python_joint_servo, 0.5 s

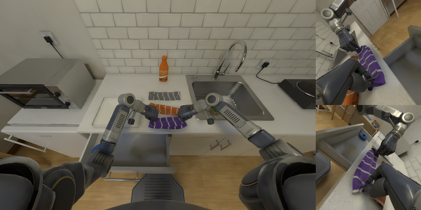R joints 59 57 -89 86 91 -68 -71, 457 -160 940, 8 4 -100, 1 100 4, 0, tips 13 36 125, 17 50 125, 7 45 63, -10 41 57, -22 42 51. L joints 14 26 -30 87 49 -91 -67, 455 33 940, 8 -4 -100, 1 100 -4, 0, tips 10 -39 124, 18 -49 125, 6 -45 63, -10 -43 56, -22 -42 51. Torso joints 684. Base. Head 0 52. Camera 110 -1 1539, 62 0 -78, 0 -100 0
right.servo_j([1.027, 0.991, -1.553, 1.508, 1.594, -1.189, -1.234])
right.gripper.move(0.000)
right.move_thumb(0.013, 0.036, 0.125)
right.move_index(0.017, 0.050, 0.125)
right.move_middle(0.007, 0.045, 0.063)
right.move_ring(-0.010, 0.041, 0.057)
right.move_little(-0.022, 0.042, 0.051)
left.servo_j([0.239, 0.455, -0.529, 1.517, 0.855, -1.581, -1.172])
left.gripper.move(0.000)
left.move_thumb(0.010, -0.039, 0.124)
left.move_index(0.018, -0.049, 0.125)
left.move_middle(0.006, -0.045, 0.063)
left.move_ring(-0.010, -0.043, 0.056)
left.move_little(-0.022, -0.042, 0.051)
torso.move(0.684)
base.move(0.000, 0.000, 0.000)
head.move(-0.001, 0.900)

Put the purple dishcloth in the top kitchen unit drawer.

right.servo_j([1.062, 1.038, -1.539, 1.595, 1.617, -1.221, -1.167])
right.move_thumb(0.017, 0.064, 0.113)
right.move_index(0.022, 0.024, 0.112)
right.move_middle(0.007, 0.045, 0.062)
right.move_ring(-0.010, 0.043, 0.056)
right.move_little(-0.021, 0.041, 0.051)
left.servo_j([0.239, 0.477, -0.520, 1.597, 0.869, -1.653, -1.102])
left.move_thumb(0.018, -0.066, 0.113)
left.move_index(0.022, -0.023, 0.111)
left.move_ring(-0.010, -0.043, 0.055)
left.move_little(-0.021, -0.042, 0.051)
torso.move(0.685)
